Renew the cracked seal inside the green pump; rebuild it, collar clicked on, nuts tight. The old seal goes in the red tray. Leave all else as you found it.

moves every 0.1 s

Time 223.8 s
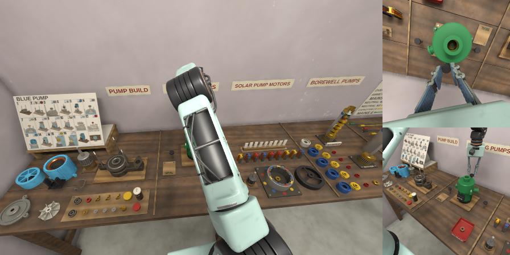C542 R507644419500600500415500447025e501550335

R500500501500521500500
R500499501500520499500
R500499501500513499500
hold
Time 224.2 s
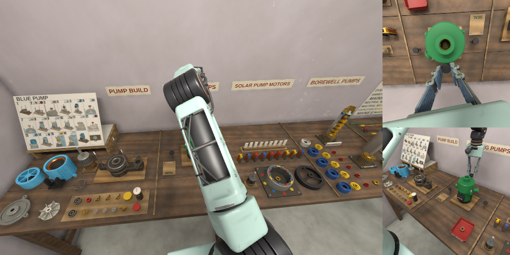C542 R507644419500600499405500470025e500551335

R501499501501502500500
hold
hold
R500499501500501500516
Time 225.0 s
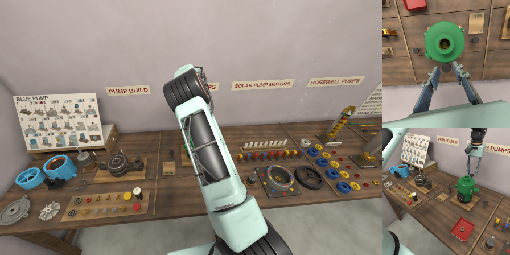C542 R507644420500600500404500472041e500551335

hold
hold
hold
R499490499500488500500
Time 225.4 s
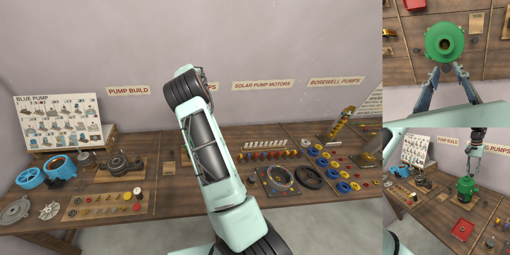C542 R507644419500600500404500472041e499551335

R497481498500474500500
R489481493500463500500
R479487488500456500500
R469496482500452500500
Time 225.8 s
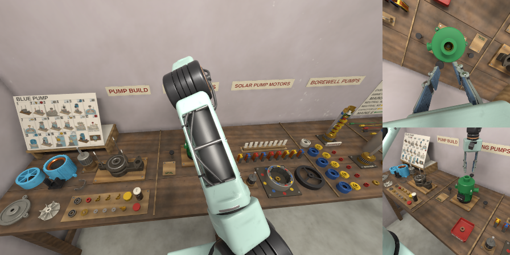C542 R500636416500600500437500422041e500545331

R463504478500451500500e489486484
R462514477499451500500e488491487
R465521478499452500500e491495491
R469527481500452501500
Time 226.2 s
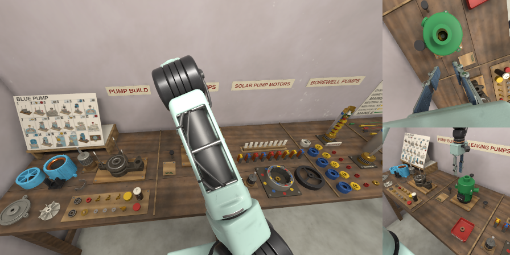C542 R484643406500600500506500400041e496540325

R472533483500451501500
R477538486499451500500
R482540489499453500500
R487542492500452501500
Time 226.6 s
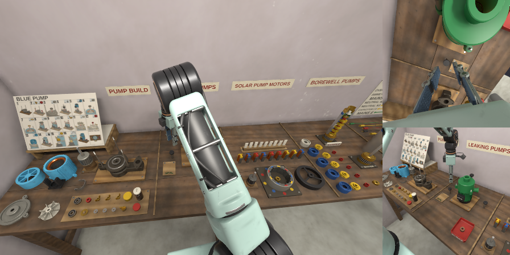C542 R475660400500600500572500430041e495543327

R492541495500452501500
R496535497500451501500
R498526499500455501500
R499513499500472500500
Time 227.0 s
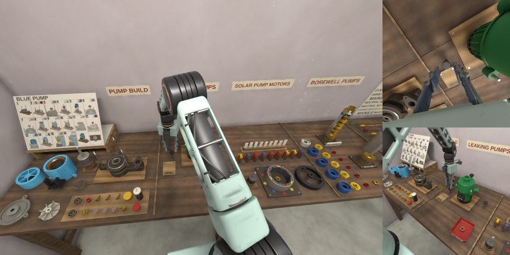C542 R473674399500600500600500491041e497550334

R500504500
R500500500500499500500
hold
R500501500
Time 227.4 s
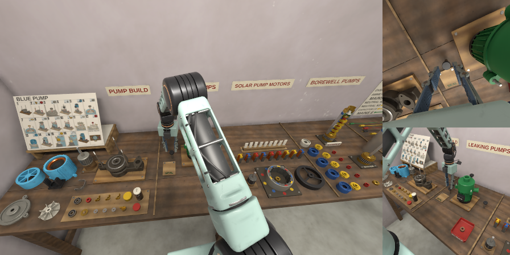C542 R473674399500600500600500494041e498551334

R501506500
R501512500
R501513500
R500510500
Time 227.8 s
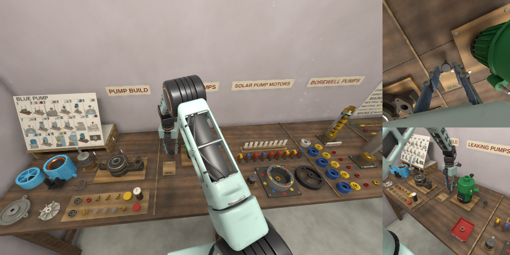C542 R473679399500600500600500494041e497553335

R500505500
hold
hold
R500500500500500500480
hold
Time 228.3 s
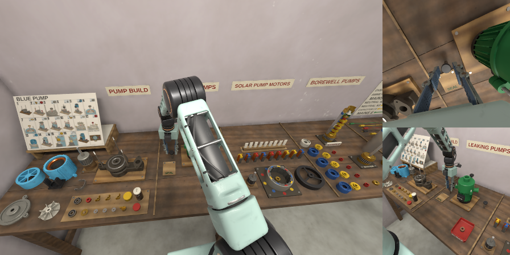C542 R473680399500600500600500494037e497554336

hold
hold
hold
hold
R500500500500500500494
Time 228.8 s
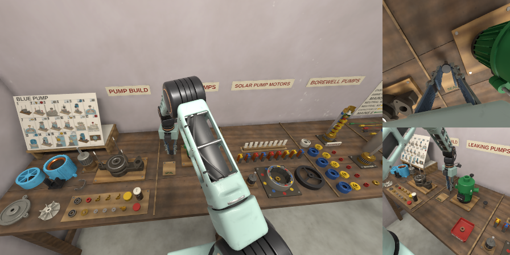C542 R473680399500600500600500494025e497554336

hold
hold
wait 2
R500489500500484500500
R500477500500468500500
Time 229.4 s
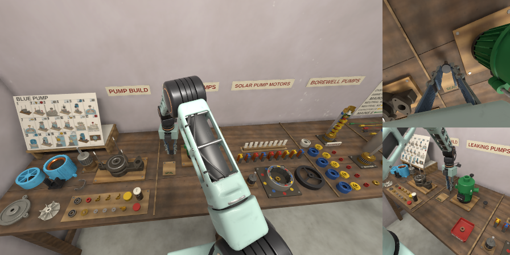C542 R473678399500600500600500504025e498553335

R502469500500457501500
R504466499500450500500
R506464498499447500500
R509463497499445500500
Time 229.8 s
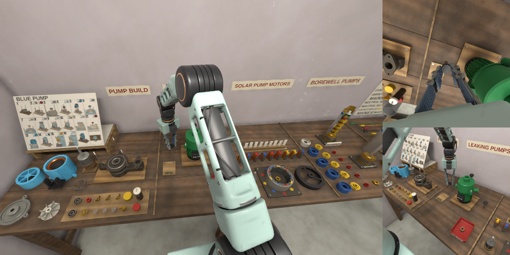C542 R475663399500600500572500569025e507544333

R512465497499446500500
R514466497500446500500
R516467496500447500500
R518467495499445500500
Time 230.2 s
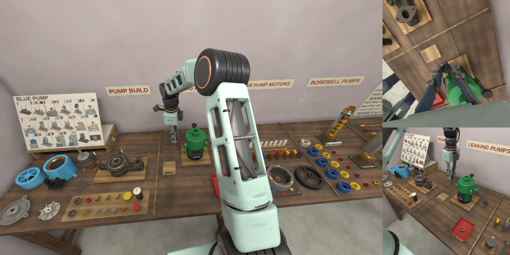C542 R481648397500600501499499600025e519536329

R520469495499445500500
R521473495499446500500
R520479495499446500500
R518485496500445500500
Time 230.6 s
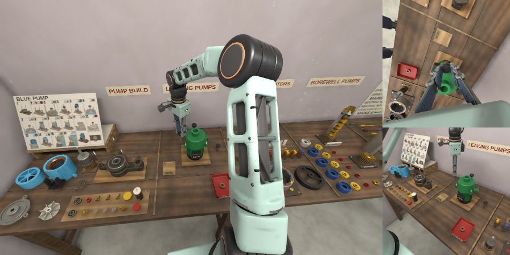C542 R490636395500600500425500566025e531531325

R514495496500447500500
R510503497499446500500
R506510499499446500500
R503512500500450500500
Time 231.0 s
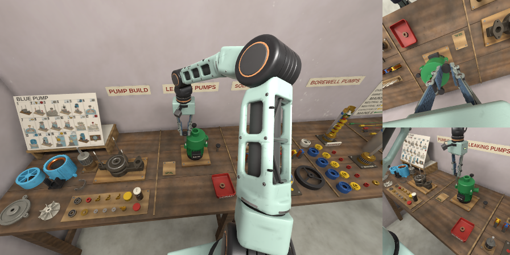C542 R495637394500600500401500490025e539532326

R501508499500470500500
R499503499500489500500
R499500500
hold
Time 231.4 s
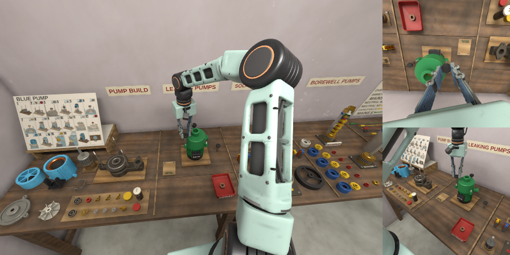C542 R495639393500600500407500463025e541534328

hold
R500501500
R500503500
R500505500
R500505500
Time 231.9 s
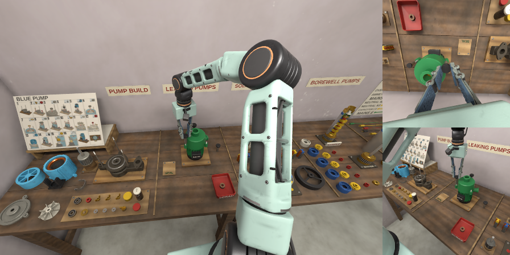C542 R495640393500600500407500463025e541534328

R500505500
R500505500
R501505500
R501504499
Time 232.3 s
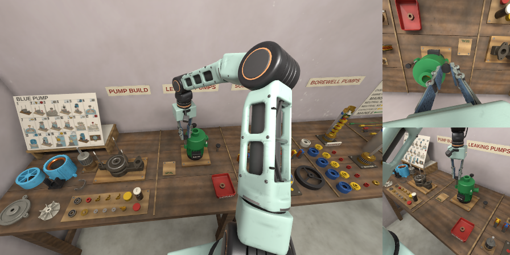C542 R495642393500600500407500463025e541535329

R501504499
R501504500
hold
R501502500
hold
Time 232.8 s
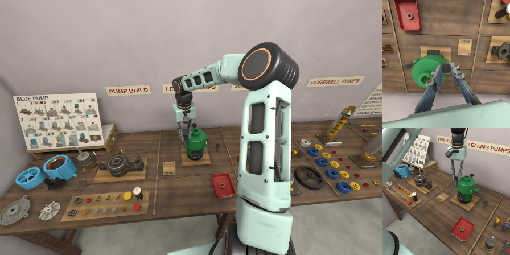C542 R495643394500600500407500463025e542536329

hold
R501502500500524500500
R501502500500548500500
R501502500500556499500
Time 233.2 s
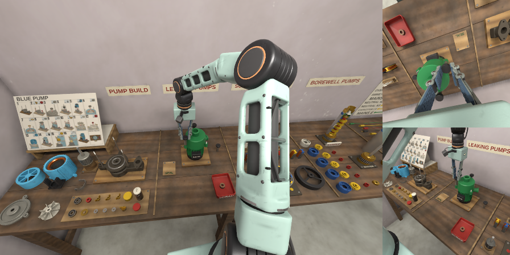C542 R495643394499600500400499497025e539534328

R501502500500558499500
R501502500500558499500
R501502500500557499500
R501502500500558499500
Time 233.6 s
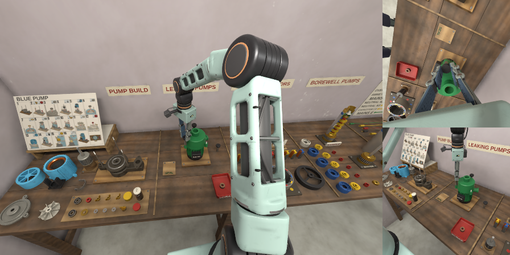C542 R495643394499600500442499581025e532531326

R501502500500558499500
R501502500499557499500
R501502500499558499500
R501502499500557499500
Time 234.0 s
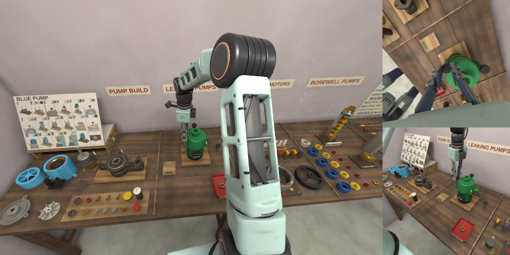C542 R495643394499600500524500597025e525529324

R501502499500557499500
R501502500500557499500
R501502499500558499500
R501502499500558499500
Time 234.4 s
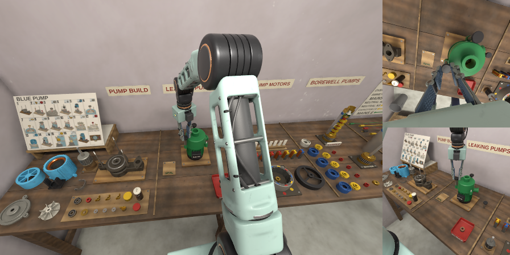C542 R495643394500600500584500555025e518528322

R501502499500558499500
R501502499500557500500
R501502499500558500500
R501502499499558499500
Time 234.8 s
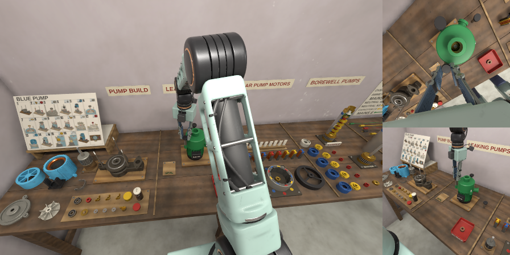C542 R495643394499600501592501461025e511528320

R501502499499558499500
R501502499500558499500
R501502499500558499500
R501502499500557499500
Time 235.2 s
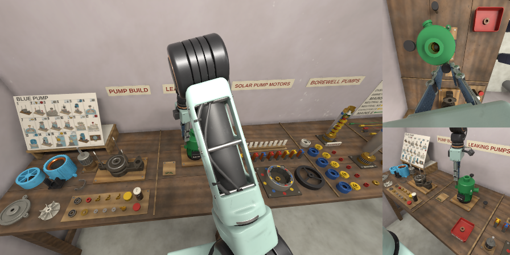C542 R495643394499600500530501405025e505529318

R501502499500558499500
R501502500500558499500
R501502500500557500500
R501502500500559500500
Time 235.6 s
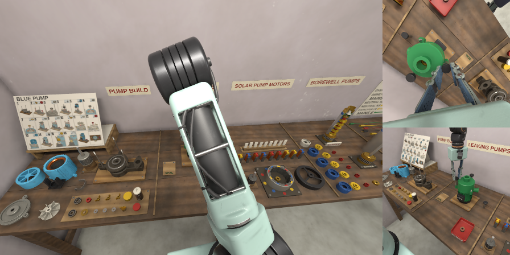C542 R495643394499600501447500415025e498530317

R501502500499558499500
R501502500499557499500
R501502500500554499500
R501502500500534499500
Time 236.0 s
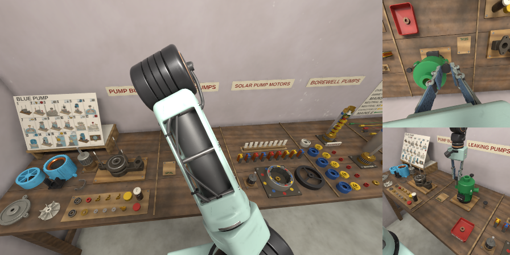C542 R495643394499600500402499479025e491533315

R501502500500513499513
hold
hold
hold
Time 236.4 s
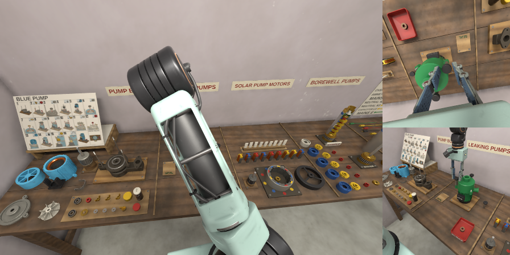C542 R495644393500600500401500484038e489534315

R500500500500496500500
R500500500500476500500
R500500500500454500500
R500500500500444501500
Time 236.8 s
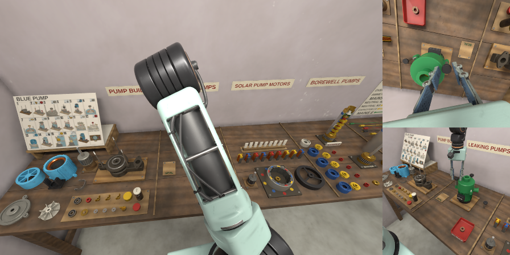C542 R495644393500600500420500441038e492533316

R500500500500444501500
R500499500500444500500
R499500499500442500500
R500500500500442500500
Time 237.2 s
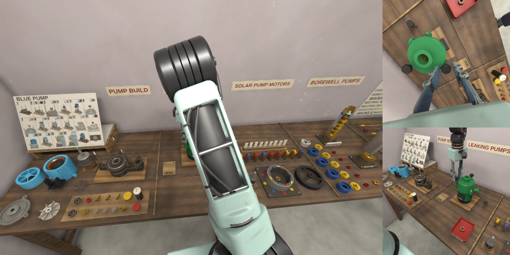C542 R495644393500600500493500400038e500530317

R501500500500443500500
R500500500499443500500
R499499500499443500500
R500499501500443501500
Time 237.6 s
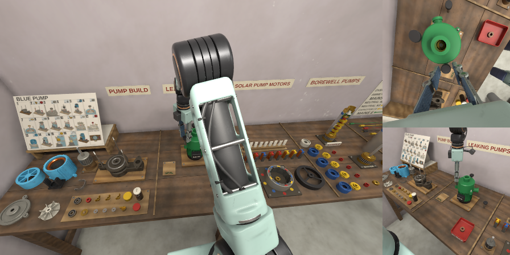C542 R495644393500600500572500430038e506529319

R500500500500443501500
R500501500500444500500
R500500500500443500500
R500500500500444500500
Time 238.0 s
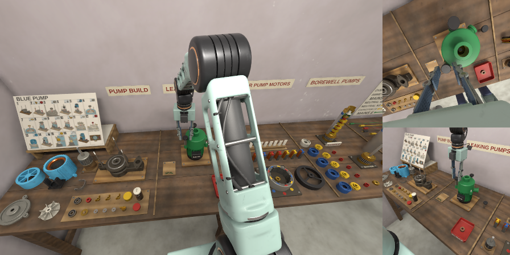C542 R495644393500600500600500508038e513528320

R500500500499444500500
R500500500499443500500
R500500500500444500500
R500500499500443500500
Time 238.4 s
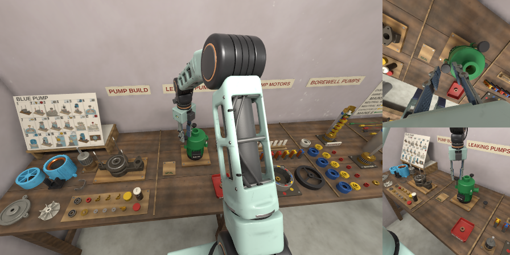C542 R495644393500600500558500582038e520528322

R500500500500443500500
R500501500499444501500
R500500500499443501500
R500500500500444500500
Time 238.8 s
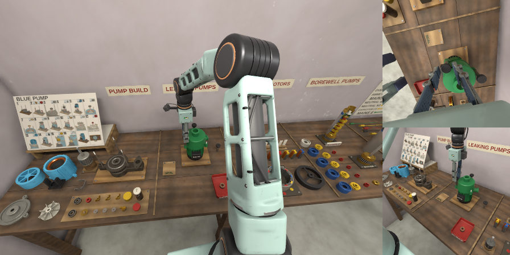C542 R495644394500600500475500597038e527530324

R500500500500444500500
R500500500500443500500
R501500501500443500500
R500500500500444500500
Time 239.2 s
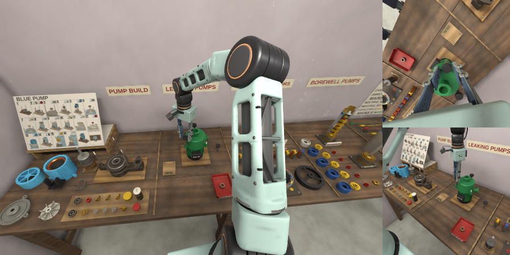C542 R495644394500600500410500544038e533532327

R499500500500444501500
R500500500499443501500
R501500500500447500483
R500500500500467500500
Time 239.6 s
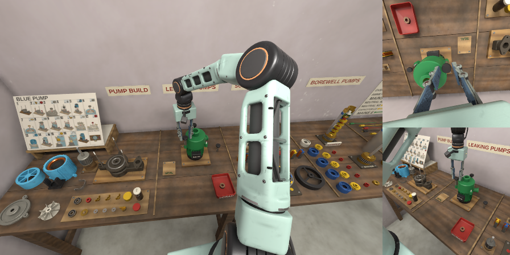C542 R495643394500600500406500467032e540535329

hold
R500500500500499500500
hold
R501500500500500500492
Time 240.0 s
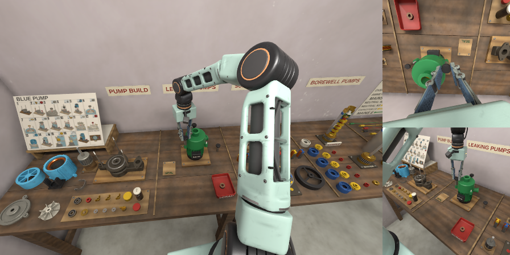C542 R495644393500600500407500463026e541535329

hold
hold
R500500500500525500500
R500500500500549500500
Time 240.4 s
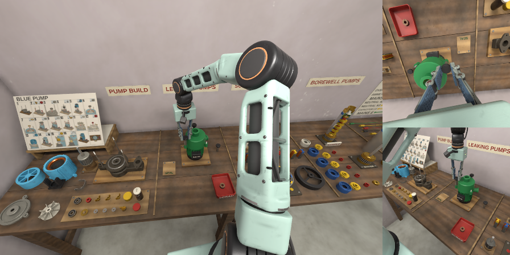C542 R495644393500600500401500487026e540535329

R501500500500557500500
R501500500500557499500
R501500500500557499500
R501500500500557499500
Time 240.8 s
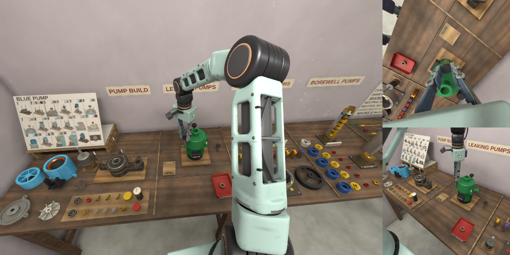C542 R495644393499600500419499559026e533531326

R501500500500557499500
R501500500500556499500
R501501500500556499500
R501501500500557499500
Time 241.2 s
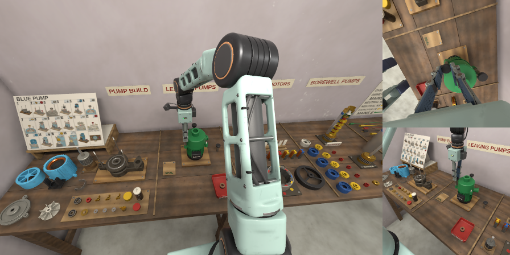C542 R495644394499600500492499600026e526529324

R501501500499557499500
R501501500499557499500
R501500500500557499500e488499497
R501500500500556499504
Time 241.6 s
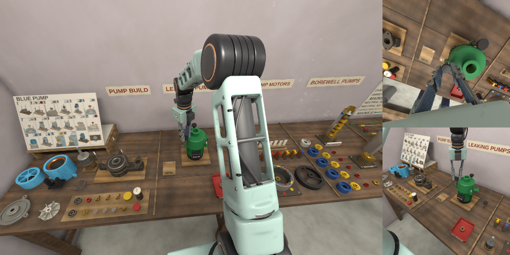C542 R495644394500600500578500562026e520528322

R501500500500556500500
R501500500500557500500
R501500500500557499500
R501500500500558499500
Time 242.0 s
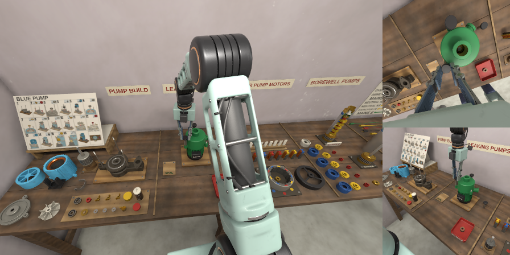C542 R495644393499600500600501492025e514528321

R501500500500558499504
R501500500500557499500
R501500500500556499500
R501500500500557499500
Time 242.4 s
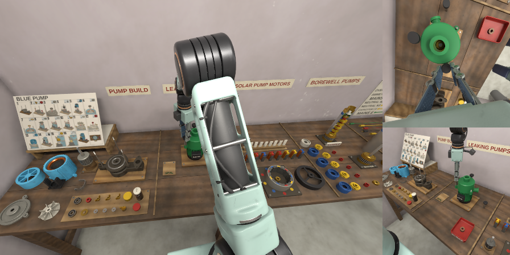C542 R495644393499600500549501413025e507528319

R501500500500558499500
R501500500499556499500
R501500500499557499500
R501500500499557499500
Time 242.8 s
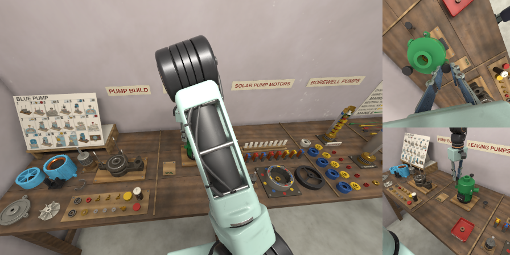C542 R495644393499600500466500406025e500530317

R501500500499558499500
R501500500499557499500
R501500500500557499500
R501500500500553499500
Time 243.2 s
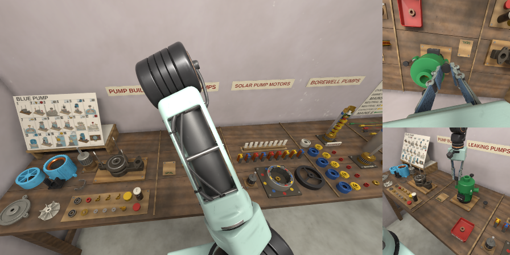C542 R495644393499600500406499465025e493532316

R501500500500533499500
R501500500500512499513
hold
hold
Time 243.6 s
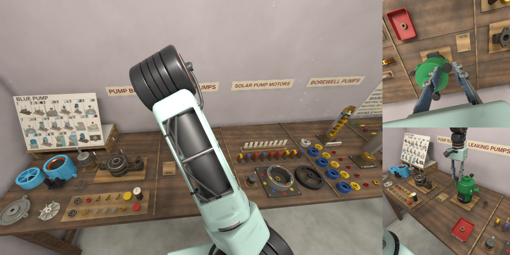C542 R495644394500600500401500484038e490533315

hold
R499500499500495500500
R500500499500476500500
R500500500500455500500
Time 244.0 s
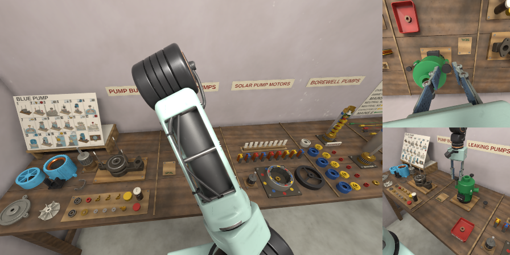C542 R495644393500600500408500460038e491533315

R500500500499444500500
R500500501500443500500
R500500500500444501500
R500500499499443501500
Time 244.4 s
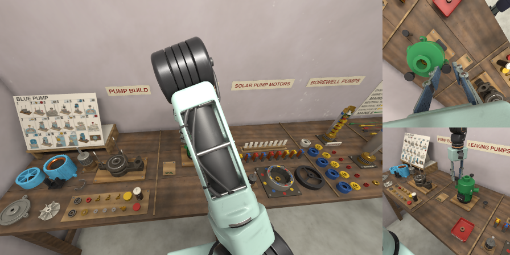C542 R495644393500600500472500404038e498530317

R500500500500443500500
R500500500500444500500
R500500500500443500500
R500500501500443501500
